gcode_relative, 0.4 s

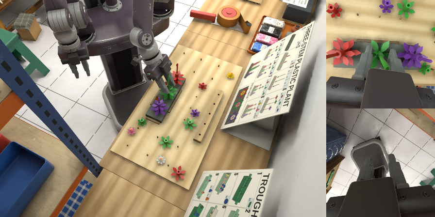R 270 -240 134, 14 -3 -99, -19 -98 0, 32. L 450 38 98, 41 24 -88, 52 -86 1, 32. Camera 937 -208 873, -46 21 -87, 43 90 -1

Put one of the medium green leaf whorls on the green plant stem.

T1 G91 G1 X0.0 Y0.1 Z0.0
T2 G91 G1 X0.6 Y0.7 Z54.4 A-1.3 B2.2 C-9.7 S32.2
